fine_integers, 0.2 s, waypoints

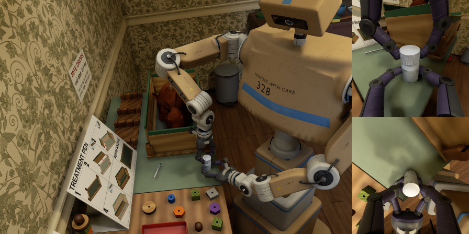R 292 -193 73, 0 0 -100, -100 -9 0, 27, tips 0 -21 145, 0 23 146. L 291 -187 30, 4 -97 -26, -100 -4 0, 28, tips 0 23 145, 0 -22 145. Base. Camera 850 468 984, -44 -66 -61, -78 62 -12
29215,-19277,7266,23184,-21175,39,2708,0,-2072,14465,0,2297,14574,29110,-18744,3009,14318,-13779,11007,2830,0,2282,14515,0,-2207,14462,0,0,0

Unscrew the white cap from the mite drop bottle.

29125,-19310,7327,27626,-14941,24,1218,0,2070,11814,0,-3431,10075,29263,-18761,2986,14347,-13771,11003,1374,0,-1909,11888,0,3313,10401,0,1,0
